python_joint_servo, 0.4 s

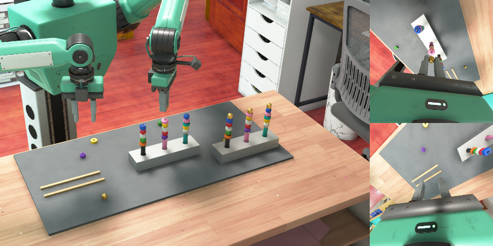R joints 124 51 -106 109 -67 93 -84, 522 -258 208, 0 0 -100, 64 77 0, 36. L joints 131 1 -127 76 -40 74 86, 613 -38 202, 1 1 -100, 53 -84 0, 15. Torso joints 676. Camera 1614 -985 1035, -58 60 -54, 70 71 4
right.servo_j([2.162, 0.895, -1.854, 1.905, -1.170, 1.629, -1.473])
right.gripper.move(0.036)
left.servo_j([2.287, 0.022, -2.219, 1.330, -0.704, 1.290, 1.496])
left.gripper.move(0.015)
torso.move(0.676)

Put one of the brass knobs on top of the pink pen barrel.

right.servo_j([2.162, 0.896, -1.854, 1.906, -1.171, 1.628, -1.473])
left.servo_j([2.296, -0.001, -2.250, 1.312, -0.663, 1.292, 2.354])
left.gripper.move(0.012)
